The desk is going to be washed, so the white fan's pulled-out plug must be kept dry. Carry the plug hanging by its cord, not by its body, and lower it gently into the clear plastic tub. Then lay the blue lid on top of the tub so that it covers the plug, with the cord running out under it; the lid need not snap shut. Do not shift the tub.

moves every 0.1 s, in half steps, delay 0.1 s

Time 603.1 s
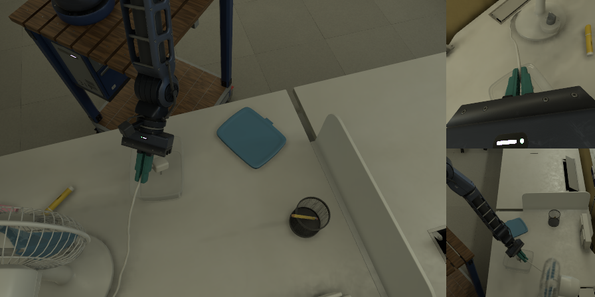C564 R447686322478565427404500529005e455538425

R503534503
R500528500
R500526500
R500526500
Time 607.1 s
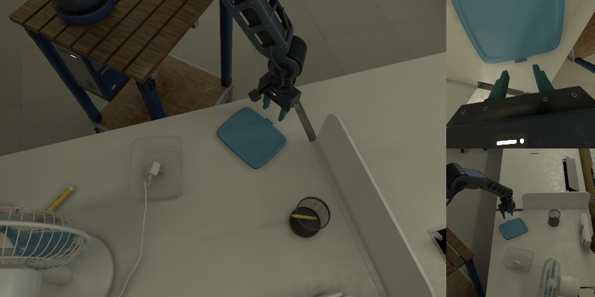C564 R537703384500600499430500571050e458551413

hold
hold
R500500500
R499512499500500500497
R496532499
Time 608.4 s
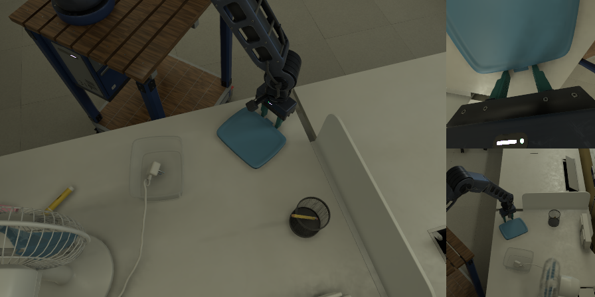C564 R535712383500600500430500572047e460556409

R494508495500502500460
R496508496500500500460
R496508496499500501460
hold
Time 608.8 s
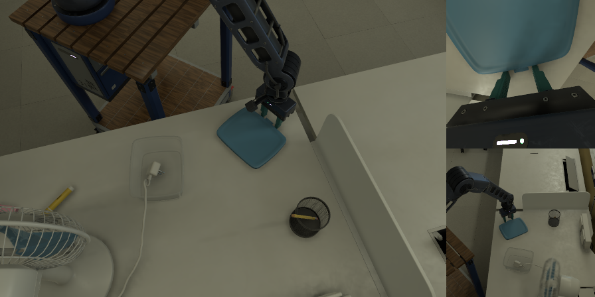C564 R535712383500600500431500572047e460556409

hold
R500500500
hold
hold
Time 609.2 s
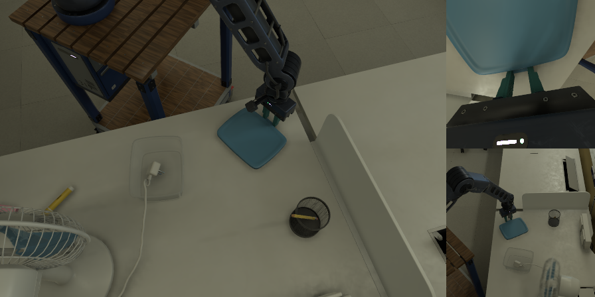C564 R535712382500600500431500572029e460556409

R501500499500500500510
hold
R501500499500500500471
R501502499
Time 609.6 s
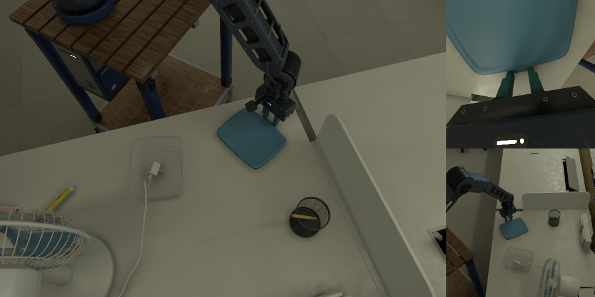C564 R535712382500600500431499572039e460556409

R501504501499500499500
R501506501
hold
hold
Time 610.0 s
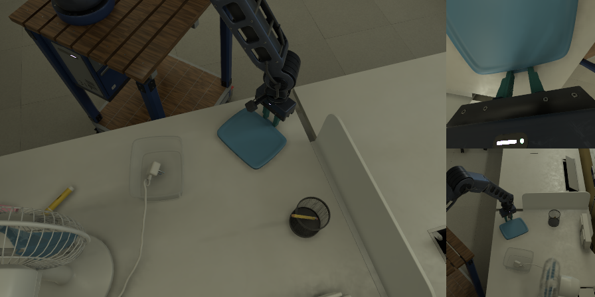C564 R535712382500600500431500572029e460556409

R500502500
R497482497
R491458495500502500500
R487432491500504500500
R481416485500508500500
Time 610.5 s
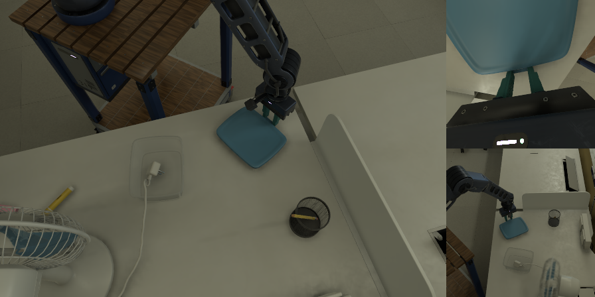C564 R534707382500600500431501573029e458552410

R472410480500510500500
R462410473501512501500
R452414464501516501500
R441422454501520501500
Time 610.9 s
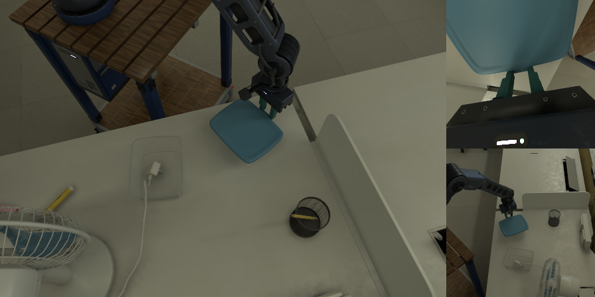C564 R528692377500600500436500577029e448543412

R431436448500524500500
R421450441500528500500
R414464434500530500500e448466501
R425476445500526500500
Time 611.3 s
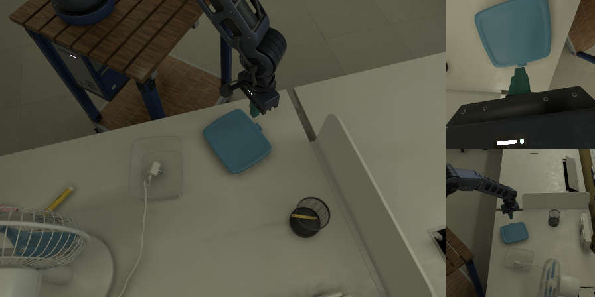C564 R514682367500600500450500587000e438536412

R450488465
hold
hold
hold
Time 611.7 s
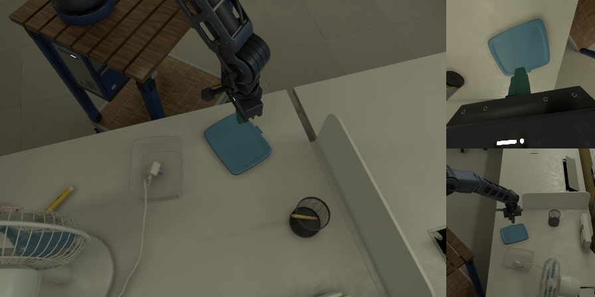C564 R510681364500600500455500589000e435534412

hold
R526506519500494500521
R554514536500488500540
R574524549500486500540
R574530552500486500540
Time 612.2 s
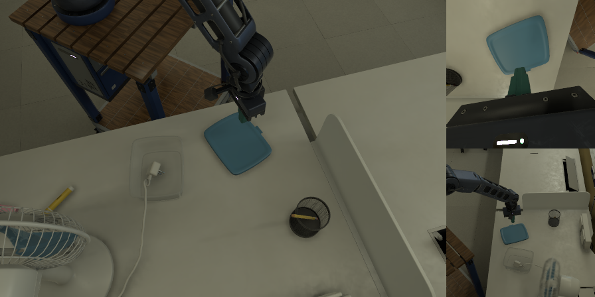C564 R515682367500600500451500587019e439536413

R563540544500488500500
R551546536500490500500
R535558524
R525566517500496500500
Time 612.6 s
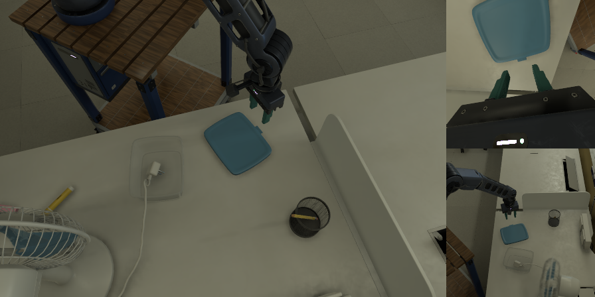C564 R525689374500600500446500584048e447542412

R513572509
R510572507
R507552504
hold
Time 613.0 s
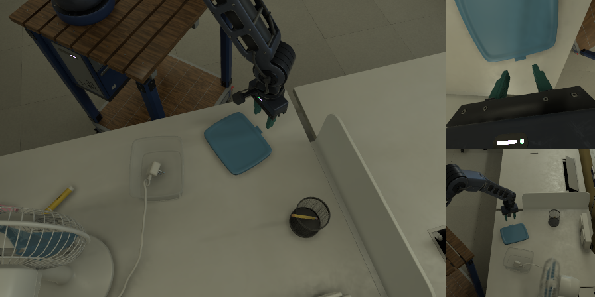C564 R528701376500600500445500583048e453548410

R501510501
R500502500
hold
hold
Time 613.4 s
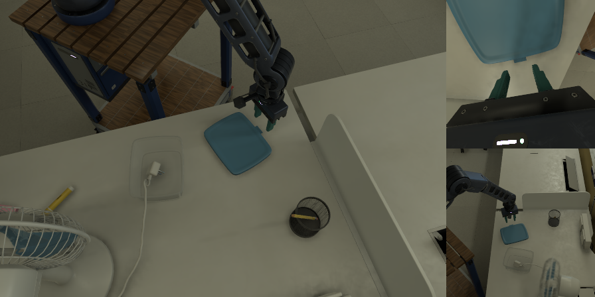C564 R528703376500600500445500583048e454549409

hold
R499520499
R499540499
R497548497
R494542497
R490530493
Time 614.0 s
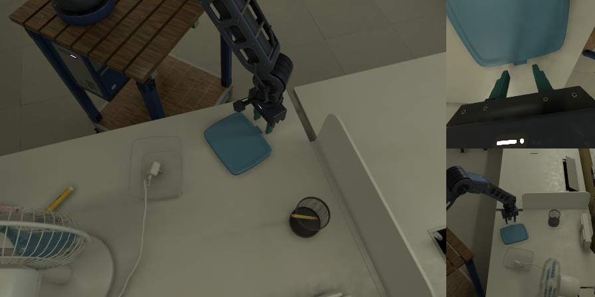C564 R528709376500600500445500583048e456553407

R487522491e505510494
R488514492
hold
hold
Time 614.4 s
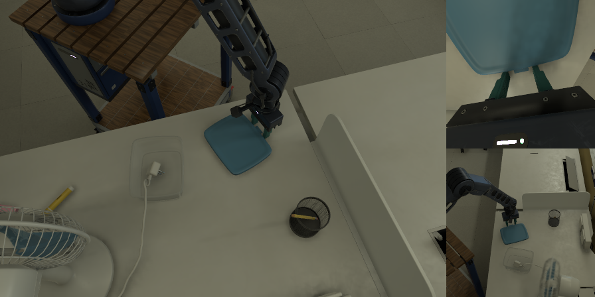C564 R526712375500600500445500583048e456554407

R494506497500498500460
R494506497500498500460
R494506497500500500460
R501500499
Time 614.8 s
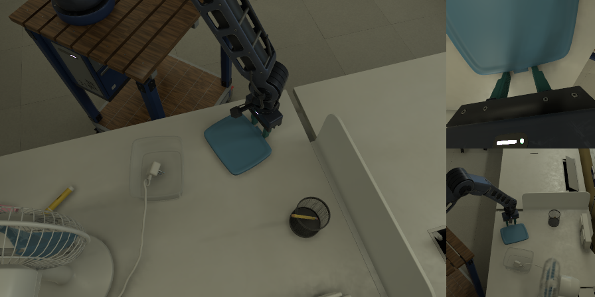C564 R526712374500600501444500583029e456554406

R501500501500500500507
hold
hold
hold
hold
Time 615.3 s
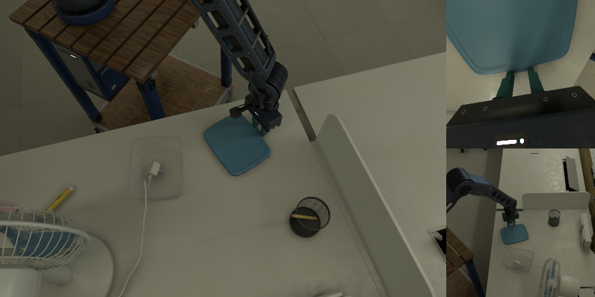C564 R526712374500600500444500583036e456554407

R501502501500500500464
R500504500
R500506500
hold
hold
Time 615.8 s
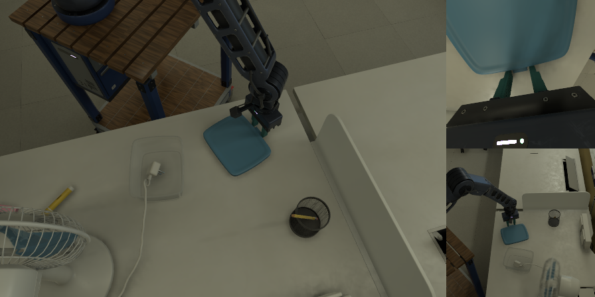C564 R526712375500600500444499583029e456554406

hold
R500506500
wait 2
R497478497
R494450495
R485420489499504499500
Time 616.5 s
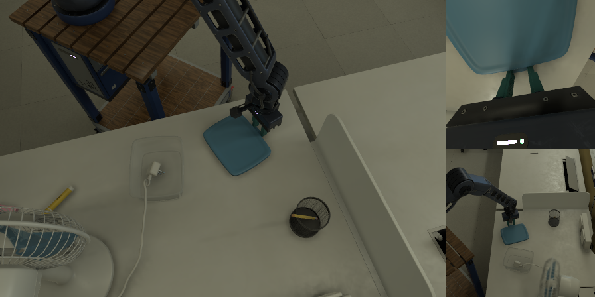C564 R526711374500600500444500583029e454552407

R479408484500506500500
R466404477500510500500
R458406469500514500500
R442412460500518500500
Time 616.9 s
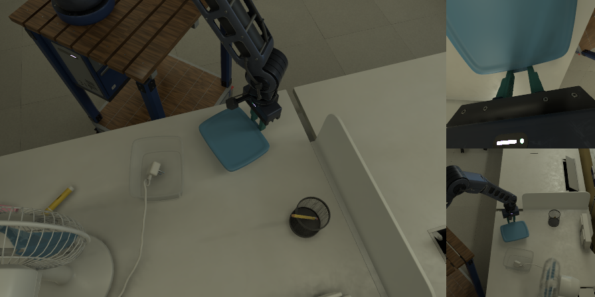C564 R522696371501600500448500585029e446542410

R431424451500520500500
R418440441501524501500
R410456436501526501500e445468501
R404472431501528501500
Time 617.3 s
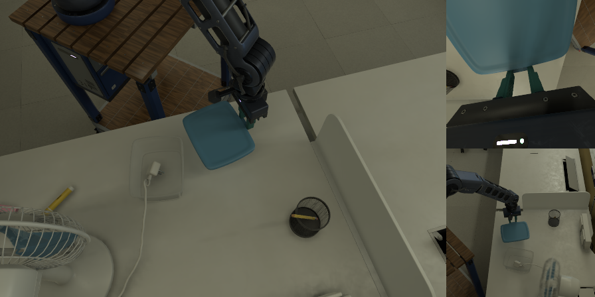C564 R510684363501600500458500591029e435535411

R399486429500530500500
R399496429500530500500
R402504432499528501500
R408510435499526501500
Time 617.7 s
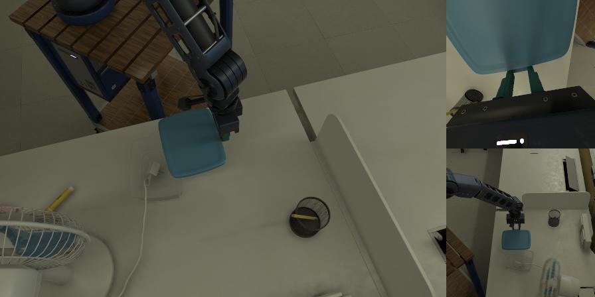C564 R494681352501600500474500597029e427533408

R412514439499524501500
R421516444500522500500
R429518451500520500500
R450512465500514500500
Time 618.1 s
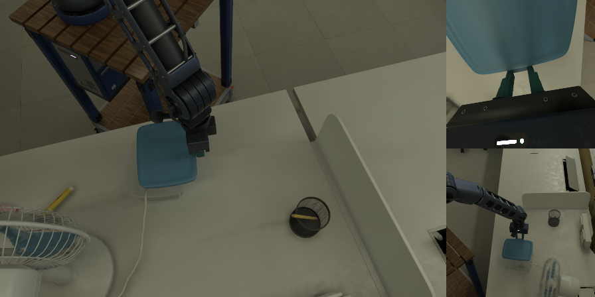C564 R480684341500600500488500599029e422533404

hold
hold
R499500499
hold
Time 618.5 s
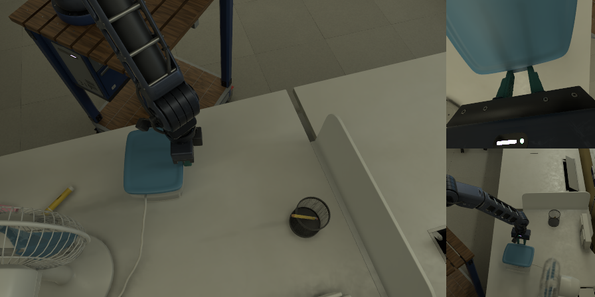C564 R475685338500600500492500600029e420534403

hold
R500512503
R500526503
R500532503
R500532503
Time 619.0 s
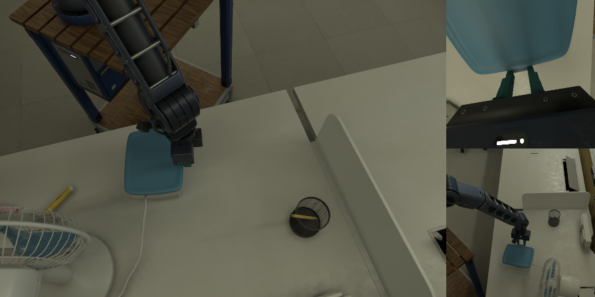C564 R475688338500600500492500600029e421535402

R500526503
R500524503
hold
R500508500500500500521
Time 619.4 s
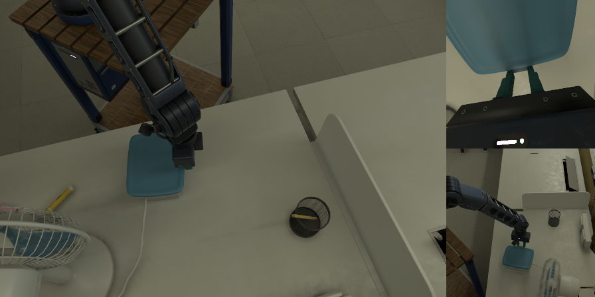C564 R475692339500600500492500600029e423537400

hold
hold
hold
hold
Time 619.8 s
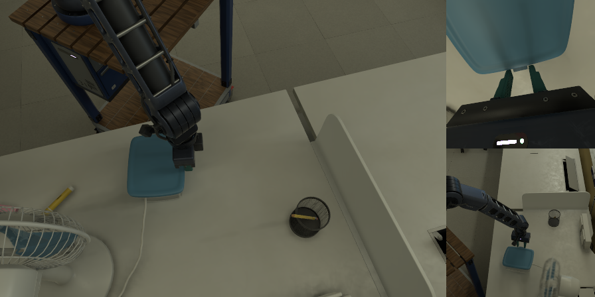C564 R475692339500600500492500600050e423538400

hold
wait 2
R497470503499500499512
R495442509496500496523e483460539
R491418516490500493500
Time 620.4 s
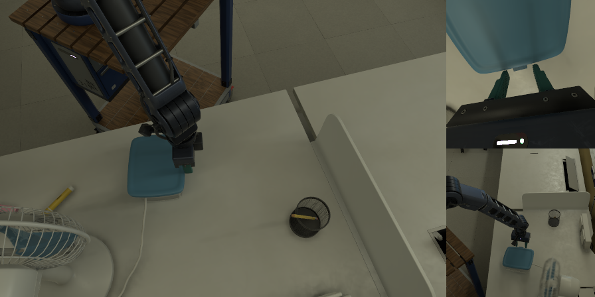C564 R475687340502600498492502600050e421535402

R487414523486500492532
R479412532480500487500
R472414542475500483525
R464412551468500479500
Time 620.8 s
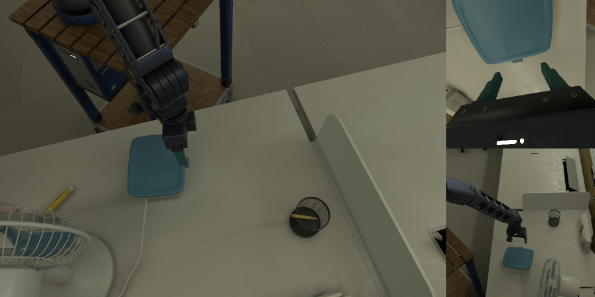C564 R471673345509599486493514599091e415523416

R463412558464500477509
R459412563461500475500
R456412566461500475510
R455412567459500473500
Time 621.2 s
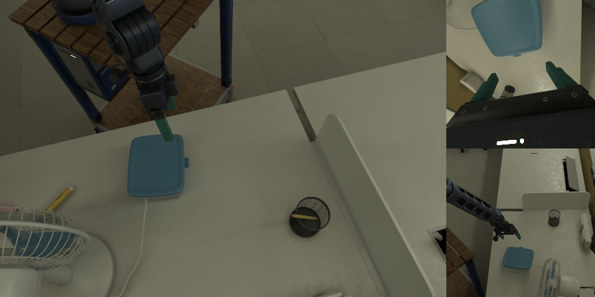C564 R464658355523591465497537593110e405510437

R459414565462500473500
R471438547472500480500
hold
hold
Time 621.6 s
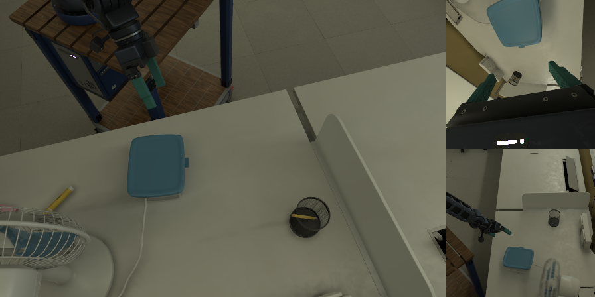C564 R460649362532582452501550587110e398503456

hold
hold
hold
hold
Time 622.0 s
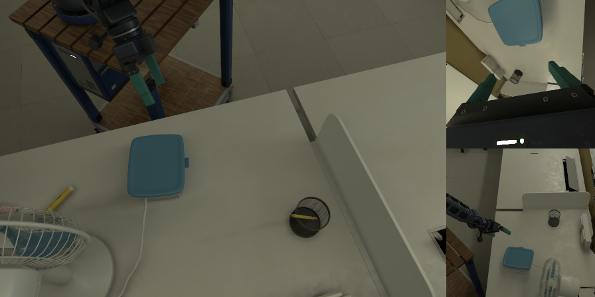C564 R460649362532582452501550586110e398503456

hold
hold
hold
hold
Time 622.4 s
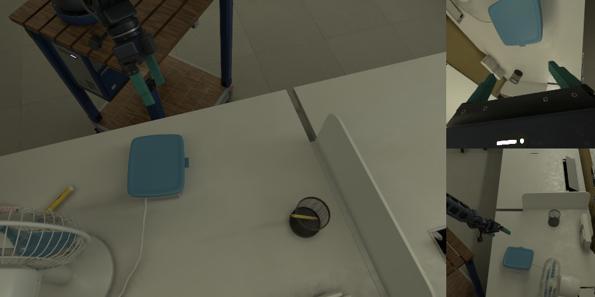C564 R460649362532582452501550586110e398503456

done
